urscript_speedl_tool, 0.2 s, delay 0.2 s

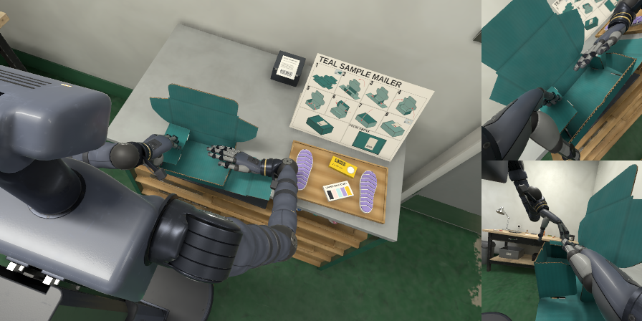R 36 997 459, -70 68 -21, -67 -54 50, 29, tips 55 104 74, 26 142 99, 4 153 102, -18 145 97, -40 123 85. L -157 941 484, 5 100 7, -55 9 -83, 96, tips 15 12 123, 21 -104 125, 3 -106 125, -13 -107 122, -28 -104 102. Base. Camera 1856, 8 88 46, 100 -10 0

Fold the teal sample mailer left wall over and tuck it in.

speedl(in_tool([0.000, 0.000, 0.000, 0.00, 0.00, 0.00]), a=5) # right
rq_move(179) # right
set_thumb([0.000, 0.000, 0.000]) # right
set_index([0.000, 0.000, 0.000]) # right
set_middle([0.000, 0.000, 0.000]) # right
set_ring([0.000, 0.000, 0.000]) # right
set_little([0.000, 0.000, 0.000]) # right
speedl(in_tool([-0.007, -0.004, 0.037, 0.00, 0.00, 0.00]), a=5) # left
rq_move(0) # left
set_thumb([0.000, 0.000, 0.000]) # left
set_index([0.000, 0.000, 0.000]) # left
set_middle([0.005, -0.004, 0.000]) # left
set_ring([0.000, 0.000, 0.000]) # left
set_little([0.000, 0.000, 0.000]) # left
set_base([0.000, 0.000, 0.00])
